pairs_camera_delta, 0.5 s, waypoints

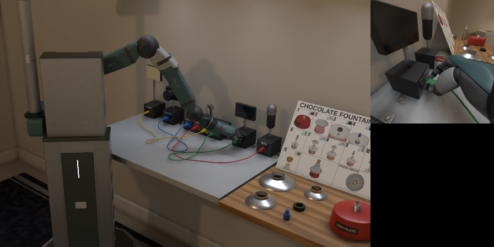R 231 76 2273, 47 55 69, 75 16 -64, 5, tips 15 33 124, 16 63 125, 7 44 63. Base. Camera 946, 1 -93 -37

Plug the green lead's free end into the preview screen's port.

position x=+0 y=+0 z=+0 grip=-5 thumb thumb_x=+2 thumb_y=+6 thumb_z=-2 index index_x=+0 index_y=-6 index_z=-2 middle middle_x=+0 middle_y=+0 middle_z=+0 | base forward=+0 left=+0 turn_left=+0.0
